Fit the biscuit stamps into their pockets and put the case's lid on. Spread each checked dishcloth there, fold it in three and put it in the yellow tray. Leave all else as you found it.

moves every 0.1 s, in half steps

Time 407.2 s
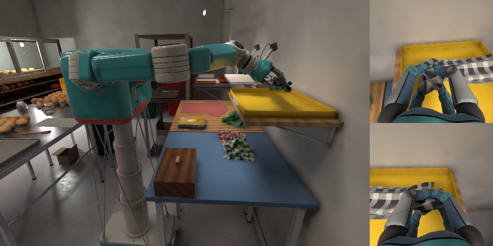C522 R591530421587549491458561433008t500493620i503500623m500514620r486500620e491507375 L595530474582549470515431429003t500511623i510500623m500495625r494500625e510518549

R556510495501500496500 L554512495499500494500
R555516494499500494500 L555516494499500494500
R553520493499500494500 L554518491499500494500
R553522493499500494500 L553522493499500494500
R546518495499500494500 L546520495499500494500
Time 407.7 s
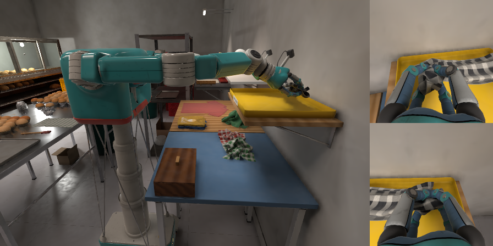C522 R607536419589545491461563433008t500493620i503500623m500514620r486500620e496511387 L611536473584545470512430429003t500511623i510500623m500495625r494500625e509518535

R535514497t500511494i477500483m500483491r516500491 L536514499
R521506499500500497500t500510494i479500485m500485492r514500492 L521506499
hold
hold
L498496503
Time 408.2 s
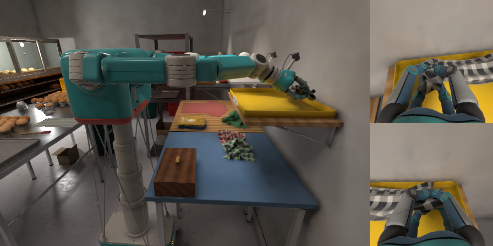C522 R611538418589544491462563432008t500493621i503500623m500514620r486500620e497513394 L615538472584544470511430429003t500511623i510500623m500495625r494500625e508517526

hold
hold
hold
L496494502
hold
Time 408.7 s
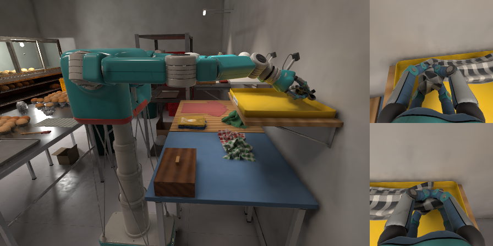C522 R611538418589544491462563432008t500493621i503500623m500514620r486500620e497513394 L615537473585544470512430429003t500511623i510500623m500495625r494500625e508517526

hold
hold
hold
hold
R497498500 L497498500
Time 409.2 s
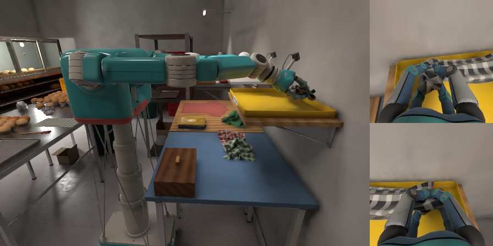C522 R611538418589544491462563432008t500493621i503500623m500514620r486500620e497513394 L615537473585544470512430429003t500511623i510500623m500495625r494500625e508517526

R497502500 L497502500
R497506500 L497506500
R497508500502500501500 L497508498
R497508500 L496508499
R497508500 L497508500
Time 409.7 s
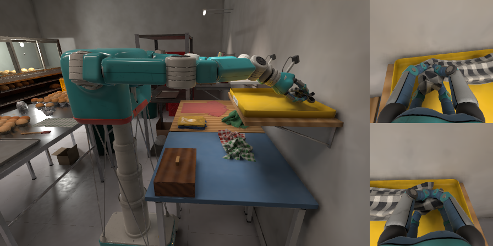C522 R611540418589545491462563433008t500493621i503500623m500514620r486500620e497514394 L615540472585544470511430429003t500511623i510500623m500495625r494500625e508518526

R497508500 L497508500500500503500
R496506499500500503500 L494508501
R496506499 L493506500
R494504501 L493508502500500503500
R492506501500500503500 L493508502
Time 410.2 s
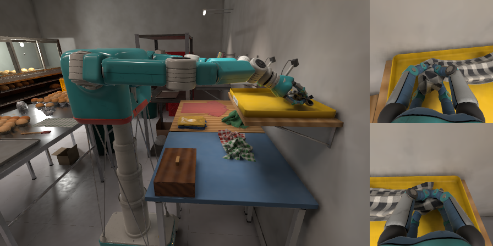C522 R610543419588546492461563433008t500493621i503500623m500514620r486500620e497516394 L614543473583546470513431429003t500511623i510500623m500495625r494500625e508520526

R491506498 L493506500500500503500
R492506501500500503500 L492504501500500503500
R492506501499500504500 L490504500500500503500
R489506502 L490506503500500503500
R489504502500500503500 L492506501500500503500
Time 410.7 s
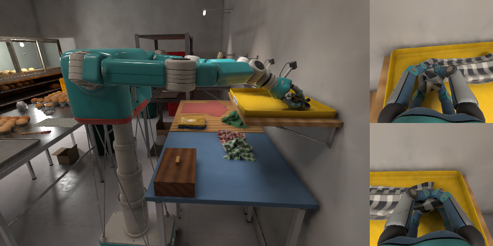C522 R608546419587549492459562433008t500493621i503500623m500514620r486500620e497516392 L613546473582549470515431429003t500511623i510500623m500495625r494500625e508521528

R493502500 L493504500500500503500
hold
R497498500
hold
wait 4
R496496499
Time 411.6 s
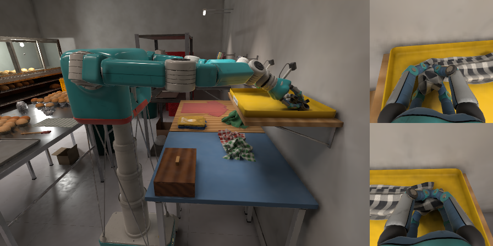C522 R608546419586550492458562433008t500493621i503500623m500514620r486500620e497516392 L612546473582550470516431429003t500511623i510500623m500495625r494500625e508521529

hold
hold
hold
R498494499500500503500t500508495i482500487m500487493r512500493 L496494502t500486492i482500488m500522485r520500485
R498492499t500497499i498500495m500497498r502500498 L498492503502500501500t500498496i495500495m500506493r505500493
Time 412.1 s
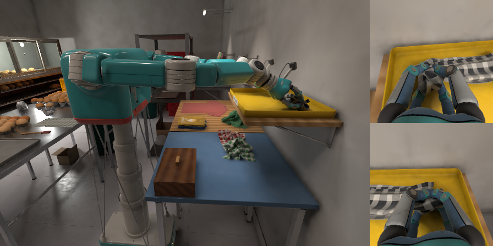C522 R608546418586551492457561433008t500493621i503500623m500514620r486500621e496516392 L612546473582550470516432429003t500511623i510500623m500494625r494500625e508521529

R498490499t500485502i517500500m500508502r491500502 L496492505t500511500i511500500m500486498r486500498
R498492499t500481503i523500501m500513503r487500503 L498492503500498503500t500515500i516500500m500479498r480500499
R498492499500502503500i524500501m500513503r487500503 L499492504t500515501i517500501m500478499r479500500
R498492499i513500501m500508502r493500502 L498490503t500508500i510500501m500487500r488500501
R498492496t500498500i505500500m500503500r497500500 L496492505t500502500i504500500
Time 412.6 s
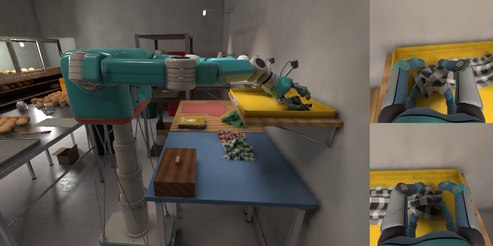C522 R608545418585552491456561434040t500473623i527500623m500527623r474500623e497515393 L612545474581551471518432429041t500527623i527500623m500473623r474500623e508520529

R498492496 L498494506
R498492496 L499494504i499500500
R498494496 L499494504
R496494495 L498494506
R496494495 L498494506
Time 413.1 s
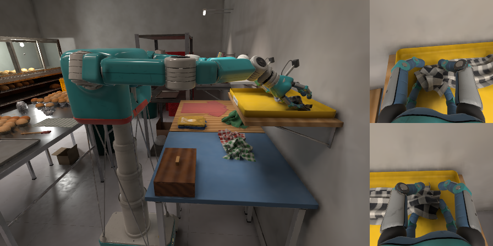C522 R608544417585552491456561434040t500473623i527500623m500527623r473500623e497515391 L612544475581551471518432429041t500527623i526500623m500473623r473500623e509520530

hold
hold
hold
hold
hold
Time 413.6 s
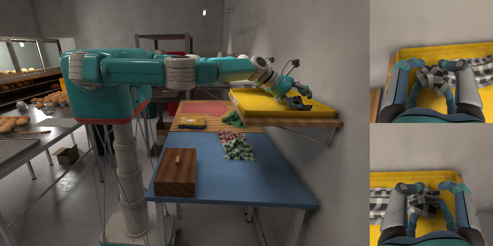C522 R608544416585552491456561434040t500473623i527500623m500527623r473500623e496515391 L612544475581551471518432429041t500527623i526500623m500473623r473500623e509520531

R495496496499498502500 L496496502500500503500
R492496491 L494494505
R488494483500500503500 L490492510502500504500
R484494481502500504500 L489492514501500506500
R484490481500498503500 L490488517
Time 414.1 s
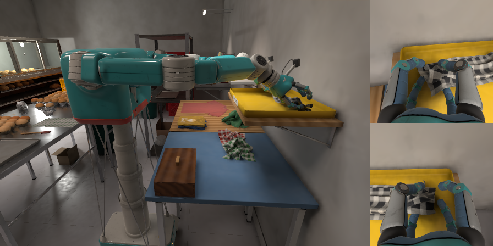C522 R606544413584554492455560433040t500473623i527500623m500527623r473500623e496514387 L611543478579554472520433428041t500527623i526500623m500473623r473500623e509519533

R484486481 L488484516
R485486484 L487482518
R484486485 L485484516
R481488486 L484488518
R477490487 L481490518
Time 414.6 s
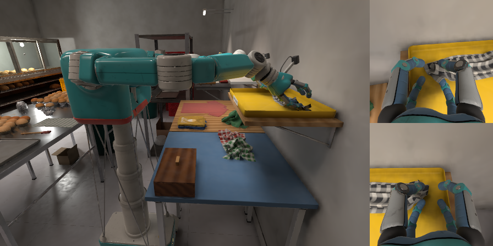C522 R602541408584554492455559433040t500473623i527500623m500527623r473500623e493512379 L607540482579554472520433428041t500527623i526500623m500473623r473500623e510519542

R477492487 L481492518
R478492489 L480492517
R479488491 L479490514
R478484496 L482486511
R480482500 L481482506
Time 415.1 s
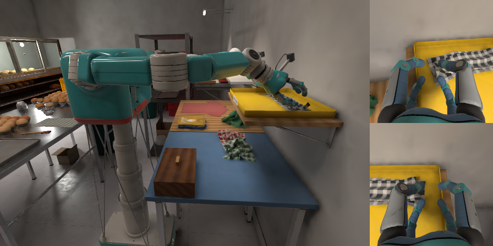C522 R596538406584554492456559433040t500473623i527500623m500527623r473500623e490511372 L603538486579554472520433428041t500527623i526500623m500473623r473500623e509520551

R482480501 L482480501
R482478501 L482480501
R482478504 L483478502
R485482504 L486482502502500501500
R489486502 L490486500
